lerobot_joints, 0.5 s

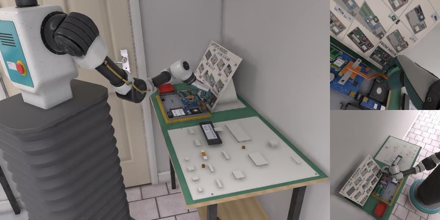R joints 35 -4 54 -33 -67 54, 607 -268 48, -3 -2 -100, 70 -72 -1, 9, tips 15 35 124, 24 59 124, 6 60 125, -10 43 56, -22 42 51. Torso joints 436. Base. Camera -471 -836 642, 71 53 -46, 57 -82 -7
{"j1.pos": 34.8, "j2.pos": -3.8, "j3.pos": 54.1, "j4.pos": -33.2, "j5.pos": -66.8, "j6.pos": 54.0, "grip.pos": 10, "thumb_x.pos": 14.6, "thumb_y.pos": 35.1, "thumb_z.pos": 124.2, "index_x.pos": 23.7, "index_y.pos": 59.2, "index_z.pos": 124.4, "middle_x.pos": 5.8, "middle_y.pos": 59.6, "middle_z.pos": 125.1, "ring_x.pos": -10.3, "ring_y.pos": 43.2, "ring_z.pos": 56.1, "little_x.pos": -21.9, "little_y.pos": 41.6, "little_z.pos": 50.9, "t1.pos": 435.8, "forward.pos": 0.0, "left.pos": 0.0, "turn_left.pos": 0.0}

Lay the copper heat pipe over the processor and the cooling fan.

{"j1.pos": 35.1, "j2.pos": -3.7, "j3.pos": 51.1, "j4.pos": -33.8, "j5.pos": -64.3, "j6.pos": 55.6, "grip.pos": 0, "thumb_x.pos": 16.0, "thumb_y.pos": 48.0, "thumb_z.pos": 119.6, "index_x.pos": 22.7, "index_y.pos": 52.8, "index_z.pos": 122.1, "middle_x.pos": 5.5, "middle_y.pos": 53.0, "middle_z.pos": 122.4, "ring_x.pos": -10.7, "ring_y.pos": 42.7, "ring_z.pos": 55.7, "little_x.pos": -21.5, "little_y.pos": 41.6, "little_z.pos": 50.9, "t1.pos": 435.8, "forward.pos": 0.0, "left.pos": 0.1, "turn_left.pos": 0.0}
